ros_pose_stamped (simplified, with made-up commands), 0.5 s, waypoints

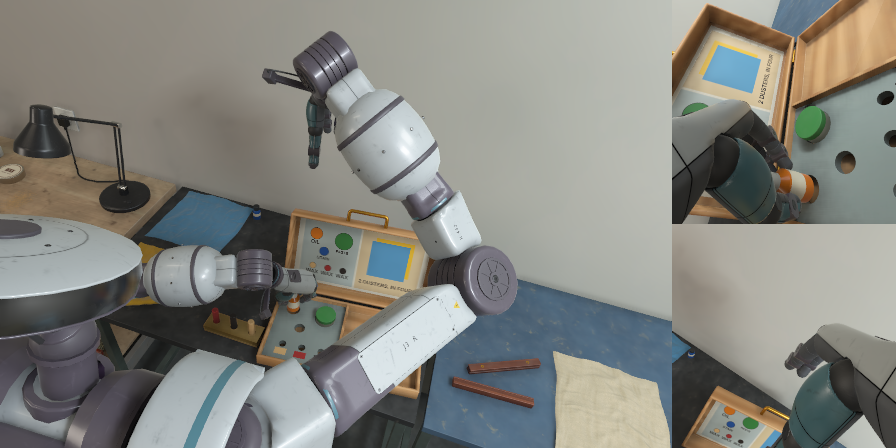R 674 -163 557, 0 0 -100, 100 0 0, 119, tips 21 -14 152, 30 130 154, 6 130 155. L 617 -125 79, 28 20 -94, -59 81 -1, 28, tips 22 -33 153, 30 -82 155, 6 -81 154. Base. Camera -163 -361 1096, 73 13 -67, 25 -97 8
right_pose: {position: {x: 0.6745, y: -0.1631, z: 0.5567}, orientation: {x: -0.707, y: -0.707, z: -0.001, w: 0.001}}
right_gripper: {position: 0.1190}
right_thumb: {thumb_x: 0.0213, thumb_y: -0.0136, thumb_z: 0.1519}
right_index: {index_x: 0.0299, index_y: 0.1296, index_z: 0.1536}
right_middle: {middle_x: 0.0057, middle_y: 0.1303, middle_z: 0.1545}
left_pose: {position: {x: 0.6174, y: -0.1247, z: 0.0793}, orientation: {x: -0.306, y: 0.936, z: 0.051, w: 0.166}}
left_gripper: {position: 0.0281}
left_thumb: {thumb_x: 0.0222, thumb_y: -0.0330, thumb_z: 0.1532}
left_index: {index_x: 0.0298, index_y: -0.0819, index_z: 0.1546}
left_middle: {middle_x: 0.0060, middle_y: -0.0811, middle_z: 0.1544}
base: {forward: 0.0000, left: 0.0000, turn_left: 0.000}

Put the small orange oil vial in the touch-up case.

right_pose: {position: {x: 0.6744, y: -0.1632, z: 0.5567}, orientation: {x: -0.707, y: -0.707, z: -0.001, w: 0.001}}
left_pose: {position: {x: 0.6175, y: -0.1246, z: 0.0660}, orientation: {x: -0.306, y: 0.936, z: 0.050, w: 0.166}}
left_gripper: {position: 0.0133}
left_thumb: {thumb_x: 0.0237, thumb_y: -0.0459, thumb_z: 0.1504}
left_index: {index_x: 0.0299, index_y: -0.0724, index_z: 0.1523}
left_middle: {middle_x: 0.0057, middle_y: -0.0780, middle_z: 0.1528}
